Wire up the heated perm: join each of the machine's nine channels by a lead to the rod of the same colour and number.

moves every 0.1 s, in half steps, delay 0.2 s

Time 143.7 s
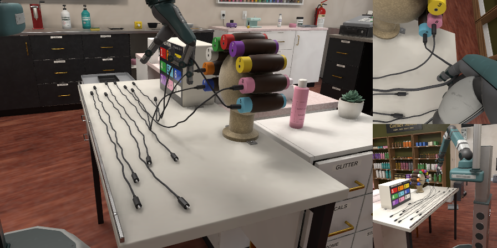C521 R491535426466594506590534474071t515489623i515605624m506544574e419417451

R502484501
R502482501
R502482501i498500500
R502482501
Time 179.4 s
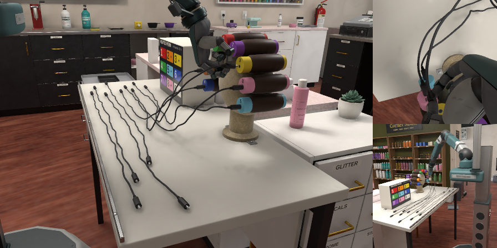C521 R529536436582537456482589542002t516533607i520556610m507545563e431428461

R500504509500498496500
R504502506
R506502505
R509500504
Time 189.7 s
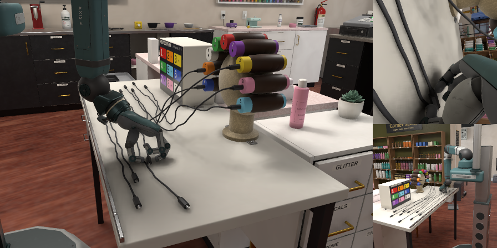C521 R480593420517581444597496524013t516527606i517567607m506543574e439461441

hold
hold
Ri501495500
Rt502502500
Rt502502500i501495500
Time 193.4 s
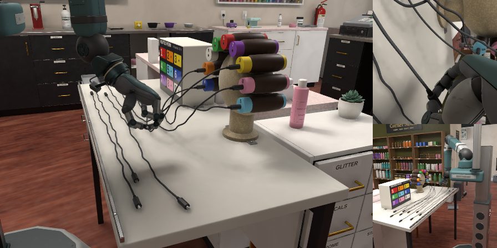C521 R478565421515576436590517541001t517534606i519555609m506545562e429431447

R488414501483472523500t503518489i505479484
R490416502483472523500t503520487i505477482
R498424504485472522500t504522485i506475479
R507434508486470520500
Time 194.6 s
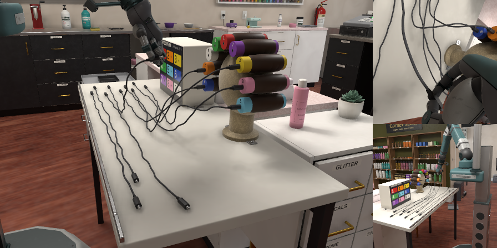C521 R489531430534563430534561571001t517534606i518555609m506546561e413409460

R557490533490464513500t503518489i505479484m500500501
R560490532490464513500t503520487i505477481
R560490532491464514500t504522485i506475479
R563492531491466514500
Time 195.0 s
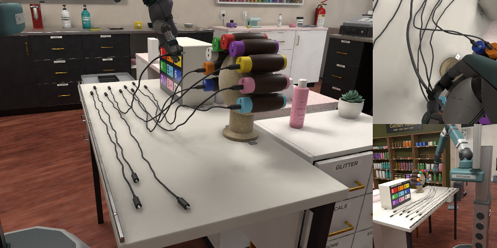C521 R501529436544562435509569572001t517534606i519555609m506545562e418412462

R562496527492466512500
R561498524493468510500
R559502521494474508500
R553504518495480506500
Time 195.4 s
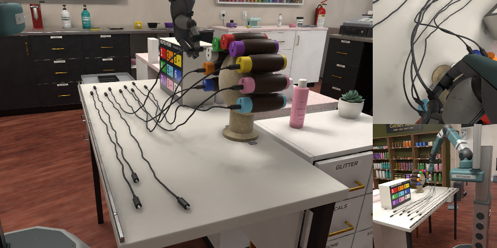C521 R512528441552563442488572568000t517535606i519555609m506545562e425419464

R542506515498488504500
R530504512499494502500t503519488i505478483
R517502506t502515491i504481486m500501499
Rt501511493i503484489m500501498
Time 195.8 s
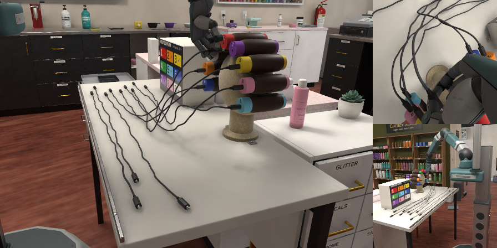C521 R523529445556564447477573564000t517535606i519555609m506545562e430425465

Rt501509495i503486491m500500499
Rm500499501
hold
hold
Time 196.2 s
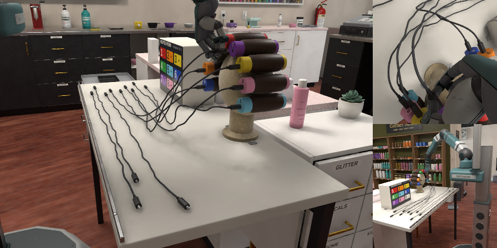C521 R524529445556564447476573564001t517534606i518555609m506546561e431426465

hold
R503502504499496497500
R506504505497492496500
R509502504
R509500504
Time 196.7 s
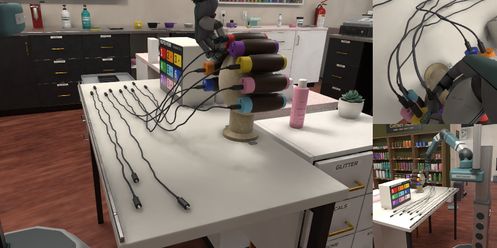C521 R525529446558563448476574562001t517534606i518555609m506545562e431426466

R509500504
R509500504
R509500504497494492500
R509500504495490487500t501511494i503485490
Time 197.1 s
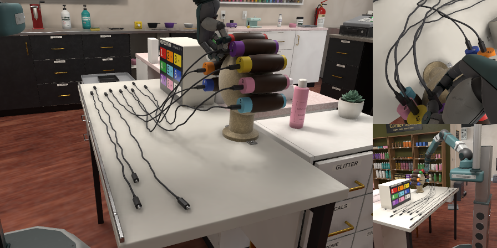C521 R526530446559563449475574562001t517534606i518555609m506545562e432427466

R509498504496492489500t501513492i504483488
Rt501516491i504481486
Rt502518489i505479484
Rt502520487i505477482
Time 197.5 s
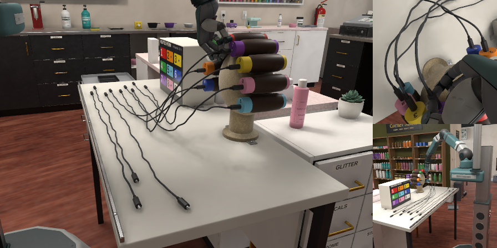C521 R527529447565558450477577559001t518534606i519555609m506545562e431426466

Rt503523485i506475479
R508498502
R510498502t502522485
R513496501
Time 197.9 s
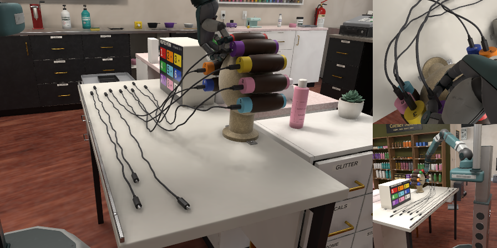C521 R528529447565558450477577559001t518534606i519555609m506545562e431426466

R514496502
R516496503
R517496506500500500500
R519496507
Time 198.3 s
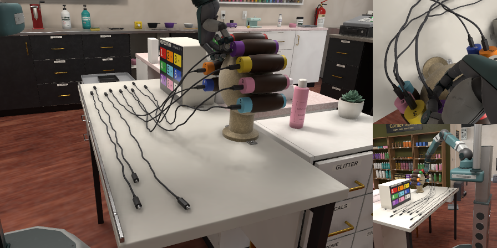C521 R528530447565558450477577559000t518535606i519555609m506545562e431427466

R521496508
hold
hold
hold
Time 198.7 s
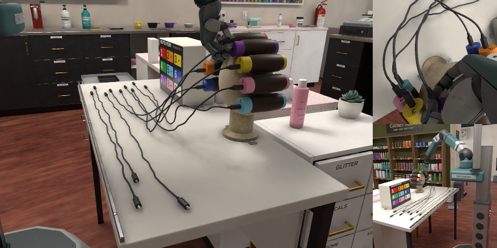C521 R529529447564558450476577560000t519535606i519555609m506545562e432428466

R508498502
R504498502t501517490i504480486
Rt500506497i501492496
R504498502t500499500i500501500
R504500502t500497500i500502500
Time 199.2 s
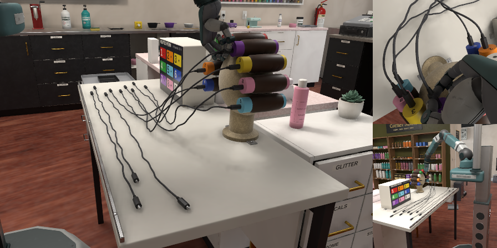C521 R529529447565558450476577559001t519535606i519555609m506545562e432427466

Rt500495500i500504499
Rt499491500i499510498m500499505
Rt498491501i499510498m500498507
Rt499498500i499505499m500498508
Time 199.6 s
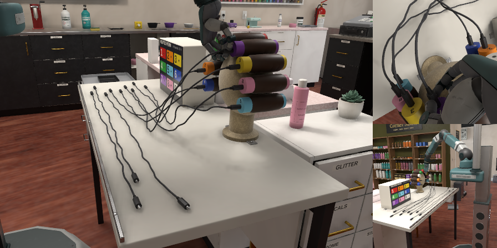C521 R530529448565558450477577559009t519529606i518561608m506545563e432427467

R499498502t500503500m500500506
R496494505i500498501m500501505
R491490509500498500500i500499500
R483480512i500499500m500500502
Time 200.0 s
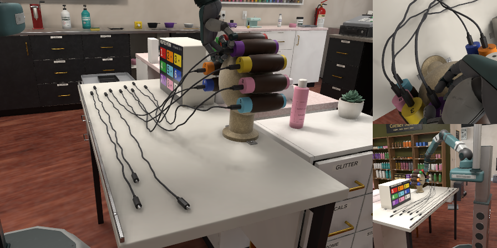C521 R529529448565558450477577559012t518528606i517566608m506543572e431427467

R474472512
R456458504
R439450494500502500500
R423446480503512499500
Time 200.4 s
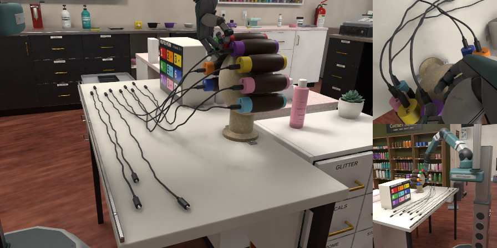C521 R524524450565558451476577559011t518529606i517565608m506543574e426420468

R414452471505520498500t499493500i499506500
R416466467508530497500t497484505i497517506
R421480465511536496500t498481513i497524517
R432490466512538497500t500481517i499516516
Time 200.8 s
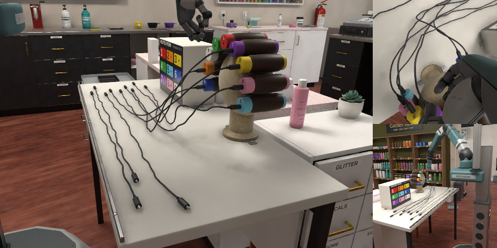C521 R507514445560558445485575564020t517522607i516572609m506543574e413408467

R441498466512538497500t501489512i501507509
R452506462511538496500i501502502
R462514458511536494500t499499501
R476522456511536494500t500498500
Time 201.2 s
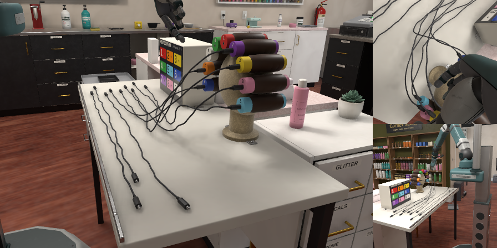C521 R494513438546562436506570572047t517504624i515589625m506543574e405403465

R484530453511538494500t500498500
R494538451511538494500t499499500
R497542450511536494500
R501544450511536494500
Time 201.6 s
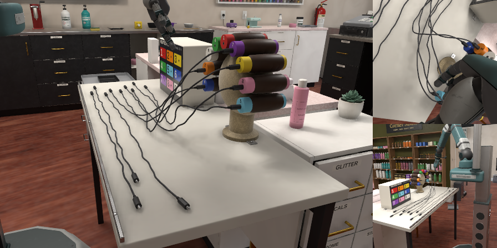C521 R490518430533565431526564573049t517503624i515591625m506543574e407404461

R503544451512536493500
R504546449511536492500
R504546449511536492500
R503546451511536492500
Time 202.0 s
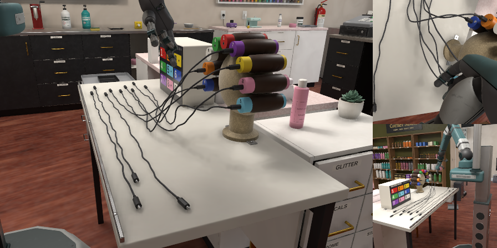C521 R490529419516570430549555567049t515503624i515591625m506543574e413410455

R505546452511536490500
R507546452511536490500
R507548452511536490500
R507548452511536490500
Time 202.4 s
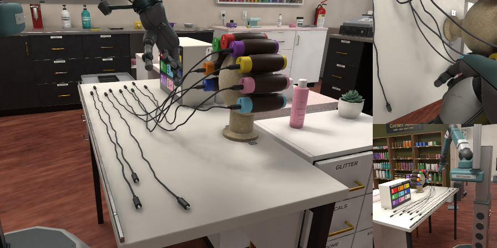C521 R490539409503575434569547556049t515503624i515591625m506543574e419417449

R505548452511536490500
R507546452511536490500
R508548451511534490500
R509548451511534490500
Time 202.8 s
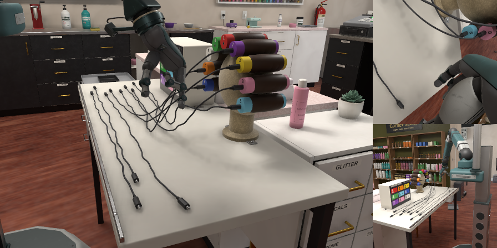C521 R491548400493580440583538541049t515503624i515591625m506543574e423426442

R509550453511536490500
R509550453512536488500
R509550451512534488500
R510554454510532487500
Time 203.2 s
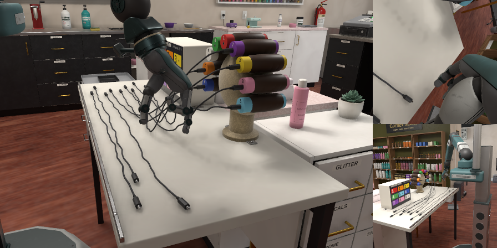C521 R492558391485586451593529522049t515503624i515591625m506543574e426436435

R510558456510530487500
R508562464509526491500
R506560472506520492500
R503550484503512495500
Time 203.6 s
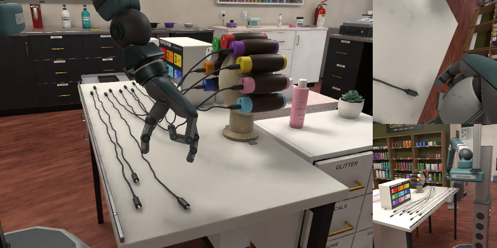C521 R494570382482590461598520502049t515503624i515591625m506543574e429449429

R501538494
R501520498
R500508500500500500500
hold
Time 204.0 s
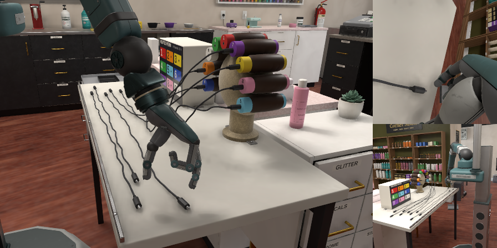C521 R494580379482592465598517495049t515503624i515591625m506543574e430456426

hold
R502510501
R502520501
R502528501
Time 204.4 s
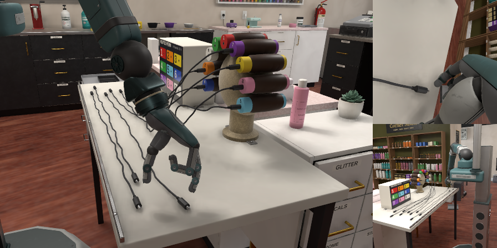C521 R495581379482592465598517495049t515503624i515591625m506543574e430457426

R502530501
R500524500
R499518502
R496508498
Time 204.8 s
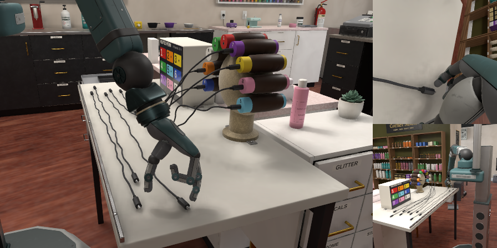C521 R495586379482592465598518495049t515503624i515591625m506543574e431462426

R493504497500502500500
R490500493
R488500492500504500500
R485500491
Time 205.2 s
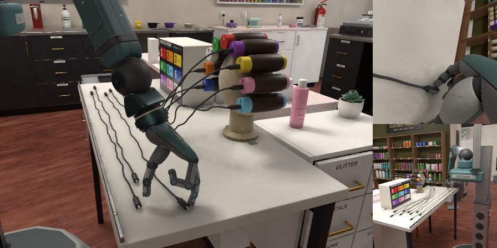C521 R494587378482592465598517494049t515503624i515591625m506543574e431463425

R481500489500504500500
R477500487500504500500
R478498485500504500500
R480498486500504500500
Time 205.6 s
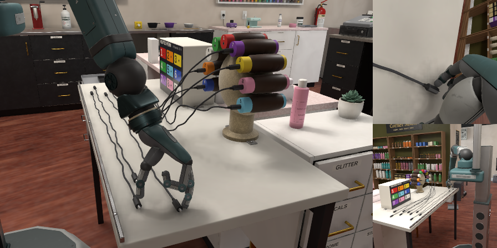C521 R490587376481592466598517492049t515503624i515591625m506543574e429462424

R481500489500504500500
R486498491
R495494496
R502486501
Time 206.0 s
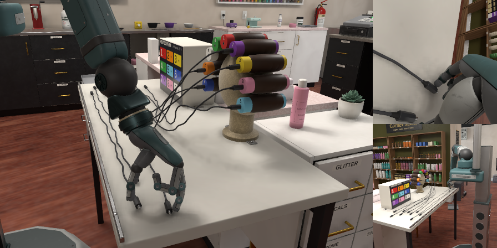C521 R486587374480592466598517489049t515503624i515591625m506543574e428460422

R505476504
R505462504
R505456503500498500500
R504470502
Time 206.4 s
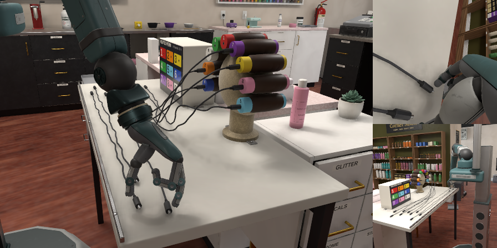C521 R487582374480592466598517489049t515503624i515591625m506543574e428456423

R502488501500500500500
hold
hold
R503506499495498496500t501505496i500492490
R510512498489496490500t501511489i501488482
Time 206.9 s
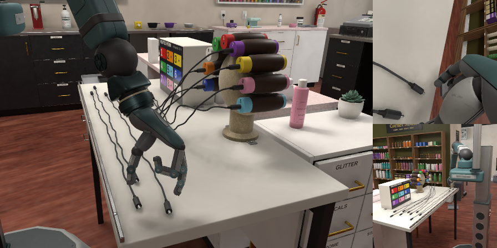C521 R488578374480592466598517490049t515503624i515591625m506543574e427453424

R514520498484494486500t500512484i501489484
R516524499480492482500t500509486i501491491
R516526499480492482500t500509492i501490498
R516522499482494483500t501508497i501495500
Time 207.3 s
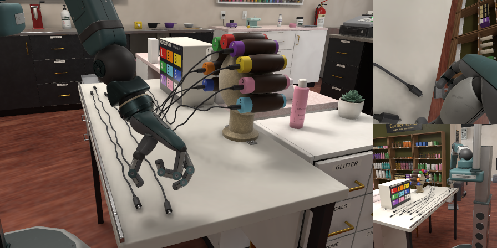C521 R490582373490590457599507493029t516516610i516576608m506543574e428457424

R513516500486496487500t501505499i501495500
R509512500489496490500i500497500
hold
Rt500502500
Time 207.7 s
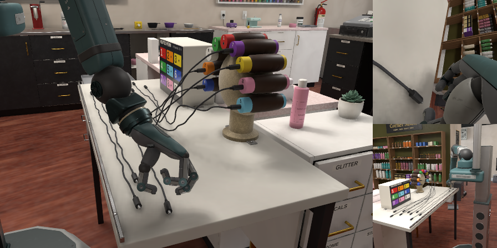C521 R493585373500585448600498496018t517523607i517569608m506543574e430462424

Rt500503500
Rt500502499i501496499
R500502500t500501500i500499500
R500508500504504500500t500503499i501496499m500500499
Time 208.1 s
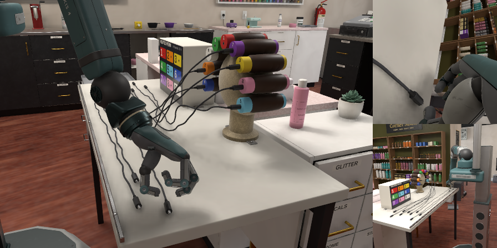C521 R494585373501584446600496496015t517525607i517567608m506543574e430463424

R500518500507506499500t500501500i500502500m500500501
R500530500507506499500
R500536500506504501500m500500501
R500532500
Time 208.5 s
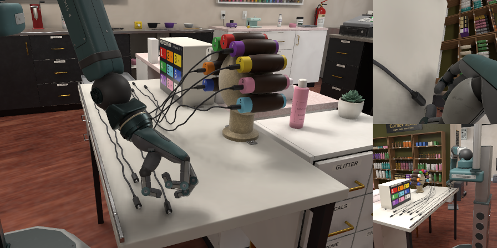C521 R494589373500586450600496493013t517527606i518566607m506543574e430466423

R500522500501502498500
R500512500
R500506500500500500500
hold
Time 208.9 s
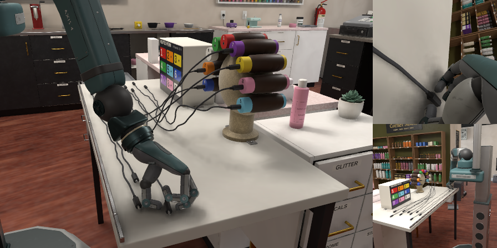C521 R494593373500587451600496492013t517527605i518567607m506543575e430470423

Rt501504501i500496501
hold
Ri500496501
Rt501503500i500495500
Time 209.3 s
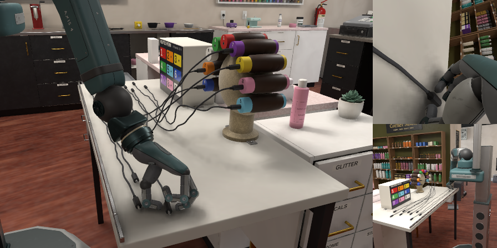C521 R494593373499587451600496492009t517530606i518565608m506543575e430470423

Ri501495500
Rt501502500i501495500
Rt501497500i501495500
Ri500495500
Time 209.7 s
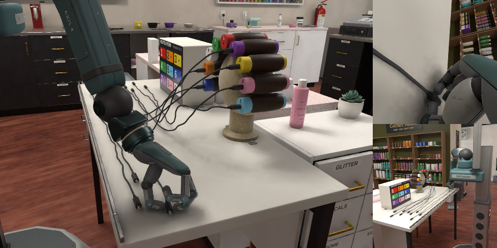C521 R494593373500587451600496492005t517532606i518561608m506543574e430470423

Ri500495500
Rt500498501i500496501
Ri500496501
Ri500496501
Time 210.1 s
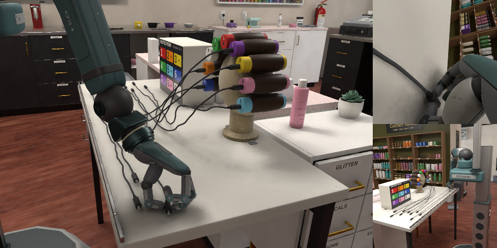C521 R494593373500587451600496492006t517529606i519556608m506543574e430470423

Ri500499500
Rt501510496i502492495m500500498
Rt502520491i503485489m500500497
Rt504525486i505479484m500500497
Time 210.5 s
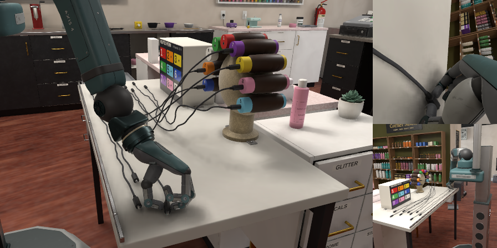C521 R494593372500587451600496492003t517531605i519555607m506543573e430470423

R497506501t503522487m500500497
R497502501t503524485i505477482m500500497
R498496499t503523485m500500497
R500486500i506476481m500500497
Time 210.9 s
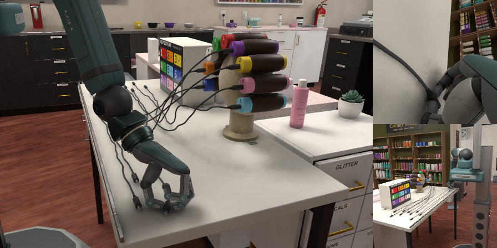C521 R494593373499587451600496492001t518533607i519556608m506543570e430470423

R501474498
R500464500t502518488i505479484m500500497
R498462499t501514491i504482487m500500497
R498466499t500510494i503485490m500500497
